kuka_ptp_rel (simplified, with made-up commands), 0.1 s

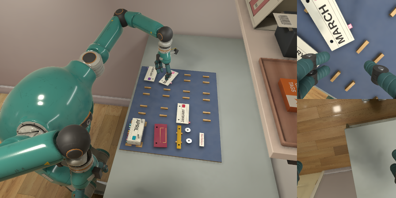R joints 46 134 9 106 137 -99 -59, 371 -345 1073, 0 0 -100, 0 100 0, 126, tips 0 -75 146, 12 74 147, -12 74 147. L joints 117 113 -75 118 -71 93 -13, 407 403 916, 0 0 -100, 69 -73 0, 50, tips 0 35 146, 12 -32 147, -12 -32 147. Torso joints 336. Base. Camera 615 -611 1754, -19 68 -70, 96 27 0

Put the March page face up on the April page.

L: PTP_REL {A1 -0.60, A2 0.55, A3 -0.11, A4 -1.61, A5 -0.22, A6 -0.03, A7 0.62}
L: GRIP(57.8)
